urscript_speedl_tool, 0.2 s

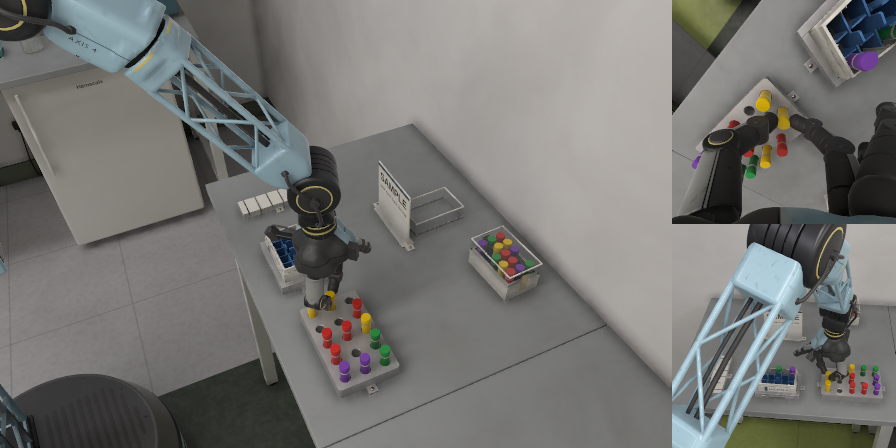R -58 843 716, 3 100 5, 37 -6 93, 13, tips 0 -20 176, 30 119 162, 0 17 178, -30 119 162. Base. Camera 910, -4 68 73, 100 5 0

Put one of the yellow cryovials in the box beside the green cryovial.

speedl(in_tool([-0.001, 0.003, -0.052, 0.00, 0.00, 0.00]), a=5)
rq_move(255)
set_thumb([0.000, 0.000, 0.000])
set_index([0.000, -0.024, 0.018])
set_middle([0.000, 0.000, 0.000])
set_ring([0.000, -0.026, 0.020])
set_base([0.000, 0.000, 0.00])
